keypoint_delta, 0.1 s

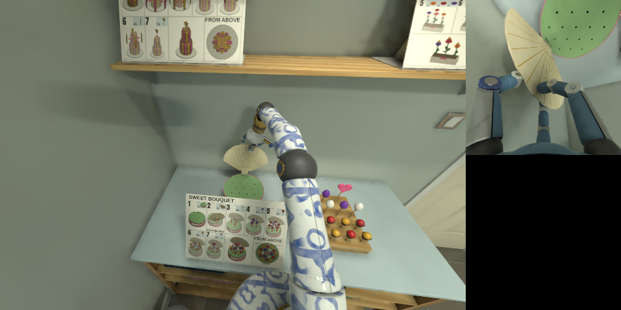R 89 537 688, -17 96 23, -91 -7 -40, 31, tips 0 -34 146, -3 -1 134, -29 18 147. Base. Camera 1628, 0 64 77, 100 0 0

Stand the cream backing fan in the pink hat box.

R500506501505501500497500496t500502500i493496494m504503499
